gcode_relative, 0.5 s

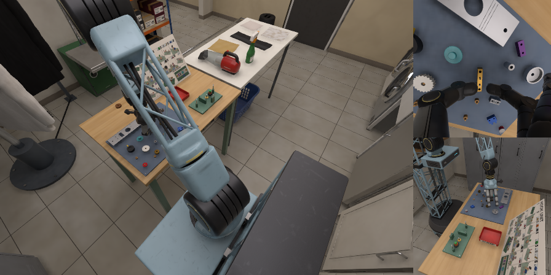R 643 -203 41, 6 -11 -99, 46 -88 12, 15, tips 0 -21 158, 30 124 157, 0 18 161, -30 124 157. Base. Camera -16 145 863, 36 -47 -81, -80 -60 0

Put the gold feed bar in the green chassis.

G91 G1 X-1.9 Y1.8 Z-22.2 A0.0 B0.0 C0.0 S15.5
